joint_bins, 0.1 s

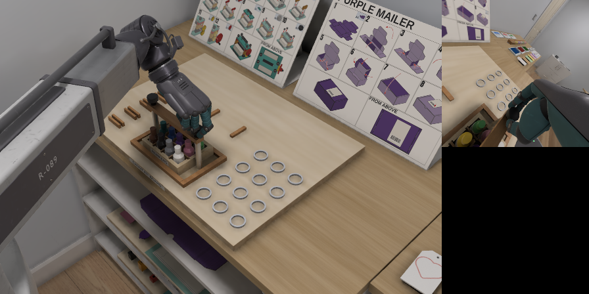R joints -48 85 140 -35 -97 109, 531 373 144, 1 1 -100, 48 -88 0, 18, tips 13 30 121, 25 63 123, 7 64 122, -8 30 74, -17 31 65. Torso joints 696. Base. Camera 232 -449 868, 30 68 -67, 91 -42 -3

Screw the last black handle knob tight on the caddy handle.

128 128 130 128 126 129 11 128 128 128 128 128 128 128 128 128 128 128 127 128 128 127 128 128 128 128
